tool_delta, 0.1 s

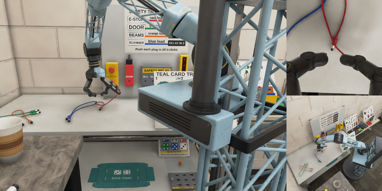R -265 386 1196, 10 99 -4, 97 -9 21, 22, tips 0 -24 158, 30 124 157, 0 21 160, -30 122 159. Camera 474, 0 30 95, 100 -1 0

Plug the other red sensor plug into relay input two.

R499499503499499509499t500500500i500500500m500500500r500505495
